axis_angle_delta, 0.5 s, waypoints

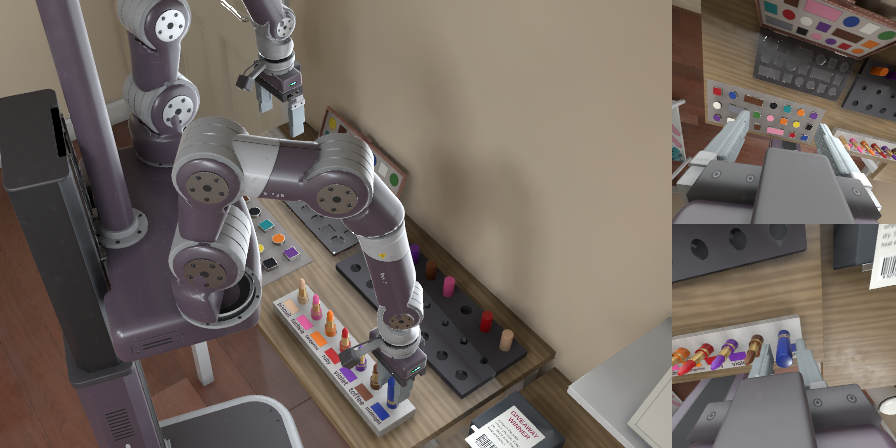R 318 -292 81, 0 1 -100, 27 -96 -1, 34. L 294 275 254, 1 0 -100, 35 -94 0, 94. Base. Camera -28 -1000 1260, 23 67 -71, 94 -33 -1

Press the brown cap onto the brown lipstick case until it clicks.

right position: 2.1 3.0 4.9
left position: 0.0 0.0 0.0
base: 0.0 0.0 0.0
